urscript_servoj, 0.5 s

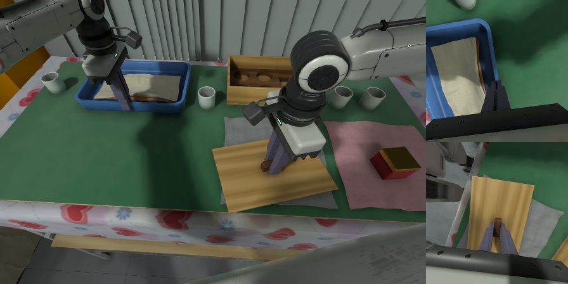R joints 103 53 -110 127 91 -78 -17, 354 -203 42, 0 0 -100, 100 0 0, 18. L joints 89 8 -93 38 92 -87 -75, 628 128 45, 0 0 -100, -96 27 0, 4. Torso joints 398. Base. Head -12 53. Camera 142 -16 459, 58 -13 -80, -22 -98 0
servoj([1.8034, 0.9244, -1.9169, 2.2172, 1.5894, -1.3609, -0.3022]) # right
rq_move(220) # right
servoj([1.5552, 0.1321, -1.6278, 0.6683, 1.6024, -1.5229, -1.3077]) # left
rq_move(246) # left
set_torso([0.398])
set_base([0.000, 0.000, 0.0000])
set_head([-0.2172, 0.9297])

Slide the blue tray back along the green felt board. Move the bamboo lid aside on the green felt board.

servoj([1.8119, 0.9265, -1.9093, 2.2212, 1.5995, -1.3699, -0.3012]) # right
rq_move(230) # right
servoj([1.5626, 0.1662, -1.6241, 0.7368, 1.6006, -1.5285, -1.2740]) # left
set_base([0.000, 0.000, -0.0001])
